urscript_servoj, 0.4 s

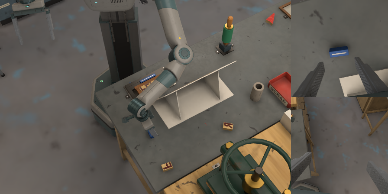R joints -8 129 34 135 -75 56 -124, 488 -278 1400, 52 9 -85, 17 -98 0, 128. L joints 60 21 -70 67 -124 99 158, 676 213 915, -11 22 -97, -90 -43 0, 70. Torso joints 883. Base. Camera 1621 287 2682, -54 -5 -84, -2 100 -5
servoj([-0.1477, 2.2495, 0.5961, 2.3629, -1.3054, 0.9815, -2.1568]) # right
rq_move(0) # right
servoj([1.0552, 0.3633, -1.2298, 1.1729, -2.1560, 1.7322, 2.7548]) # left
rq_move(115) # left
set_torso([0.883])
set_base([0.000, 0.000, 0.0000])

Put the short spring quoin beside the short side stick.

servoj([-0.1488, 2.2500, 0.5960, 2.3619, -1.3058, 0.9811, -2.1575]) # right
servoj([1.0476, 0.3465, -1.2412, 1.1498, -2.1681, 1.7096, 2.7373]) # left
rq_move(125) # left
set_base([0.000, 0.000, -0.0006])
